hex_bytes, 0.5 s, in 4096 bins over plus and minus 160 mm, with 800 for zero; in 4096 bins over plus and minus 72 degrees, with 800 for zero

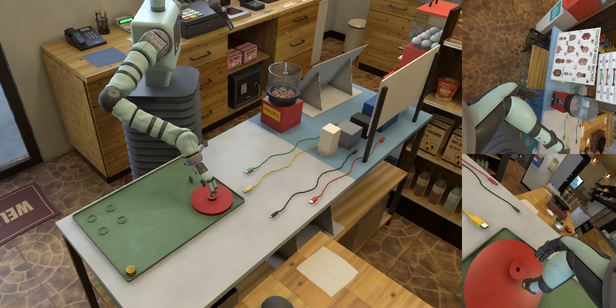R -77 990 1056, 7 100 5, 59 0 -81, 44, tips 12 11 104, 20 67 105, 5 68 105. L -9 688 1991, 34 8 -94, -39 -89 -22, 81, tips 13 10 103, 18 -89 104, 3 -90 105. Base. Camera 1063, 0 62 79, 100 -1 0

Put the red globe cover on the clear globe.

88B7F09F080280A8007458008008008008008008008008008017FE7FE800800800000800800800800800800800800800800800800
